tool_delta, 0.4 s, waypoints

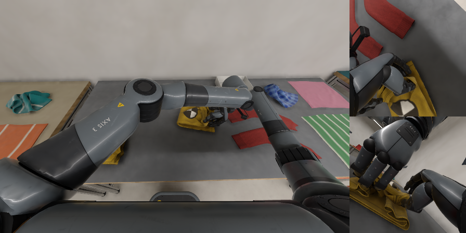R 194 503 468, -76 64 11, -64 -77 9, 28, tips 17 25 123, 26 70 125, 6 68 125, -15 74 122. L 177 502 354, -67 74 0, -74 -67 -1, 28, tips 17 -26 123, 26 -69 125, 6 -72 125, -15 -71 122. Base. Head 0 52. Camera 1357, 0 79 62, 100 0 0

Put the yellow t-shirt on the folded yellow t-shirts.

R501499496500500500516t500492500i500506499m500509499r499502498 L501499496500500500514t500509500i501493499m500495500r500496500 B500500500 E500500
